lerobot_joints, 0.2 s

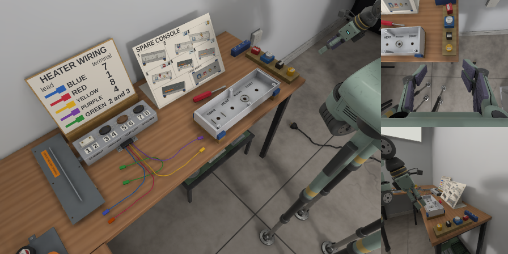R joints 112 94 -46 124 -58 96 13, 497 -210 252, 41 18 -90, 19 -97 -11, 78. Torso joints 617. Base. Camera -10 743 960, 51 -28 -81, -51 -86 -2
{"j1.pos": 112.4, "j2.pos": 93.9, "j3.pos": -46.4, "j4.pos": 124.0, "j5.pos": -57.7, "j6.pos": 95.7, "j7.pos": 13.1, "grip.pos": 65, "t1.pos": 617.2, "forward.pos": 0.0, "left.pos": 0.0, "turn_left.pos": 0.0}

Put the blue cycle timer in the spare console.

{"j1.pos": 105.7, "j2.pos": 96.9, "j3.pos": -53.0, "j4.pos": 123.1, "j5.pos": -63.5, "j6.pos": 91.6, "j7.pos": 16.0, "grip.pos": 65, "t1.pos": 618.8, "forward.pos": 0.0, "left.pos": 0.0, "turn_left.pos": 0.0}
